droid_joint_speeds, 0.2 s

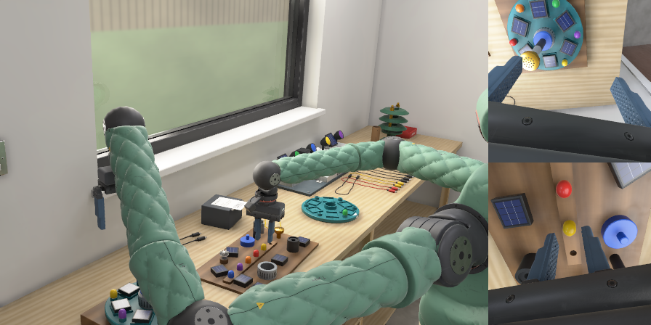R joints 88 10 -91 96 87 -89 146, 690 197 62, 0 -1 -100, 87 50 0, 30. L joints -15 87 42 105 94 -117 15, 546 715 309, 0 0 -100, 0 100 0, 110. Torso joints 557. Base. Camera -465 1154 804, 76 -57 -31, -59 -81 4

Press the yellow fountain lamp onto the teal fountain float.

[0.00, 0.00, 0.00, -0.01, 0.00, 0.00, 0.00, 0.73, 0.00, 0.00, 0.00, 0.00, 0.00, 0.00, 0.00, 0.00, 0.000, 0.000, 0.000, 0.00]
